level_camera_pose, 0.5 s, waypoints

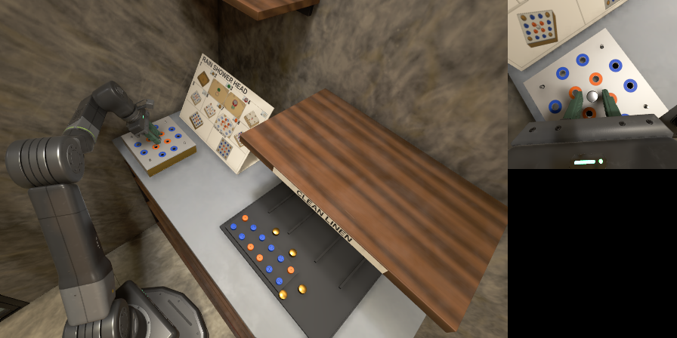R -311 736 689, 44 90 9, 20 0 -98, 36. Base. Camera 803, 8 79 60, 100 -10 0
R422684422544590509520500402036 B500500500

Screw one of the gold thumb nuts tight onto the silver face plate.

R454681386532594507561484423035
